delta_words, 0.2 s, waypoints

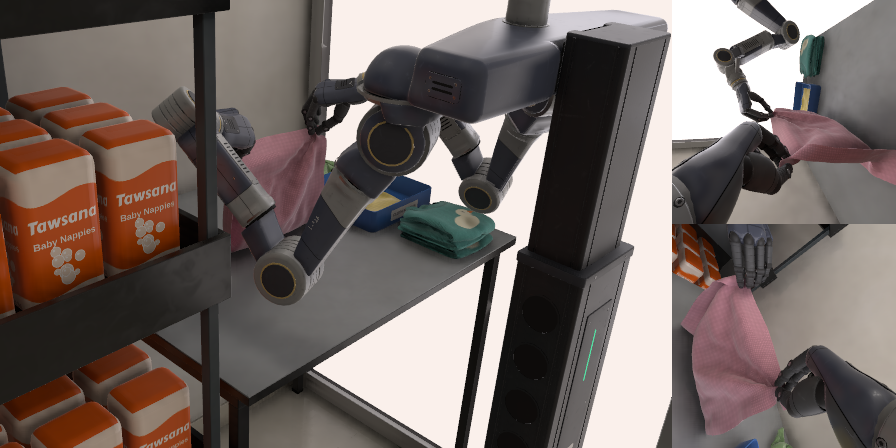R -10 519 1519, -32 89 32, -94 -33 -4, 0, tips 16 44 122, 22 56 126, 4 54 124, -13 51 122, -28 53 109. L -177 519 1336, -28 69 67, -87 12 -48, 0, tips 16 -44 122, 21 -57 125, 4 -58 125, -13 -53 122, -28 -55 110. Base. Camera 1560, 2 44 90, 100 -6 0

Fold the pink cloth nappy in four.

R right 12 down 13 near 16 tipnear 1 tipright 1t501515493i498488495m500496498r500501500l500501500 L right 10 down 13 near 14 tipnear 3 ccw 3 tipright 3t501488495i500510497m500504498r500500500l500500500 B500500500
